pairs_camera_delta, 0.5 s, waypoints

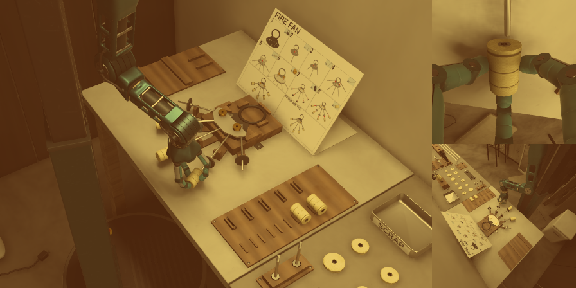R -69 99 1692, 20 76 62, 49 47 -73, 34, tips 0 -25 152, 22 13 152, -22 13 152. Base. Camera 1324, 1 -70 -71

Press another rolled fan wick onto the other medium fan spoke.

position x=+6 y=-3 z=+3 rotation rx=-0.6 ry=-0.7 rz=-0.7 grip=-15 thumb thumb_x=+0 thumb_y=+12 thumb_z=-5 index index_x=-17 index_y=-12 index_z=-8 middle middle_x=+15 middle_y=-9 middle_z=-7 | base forward=+0 left=+0 turn_left=+0.0
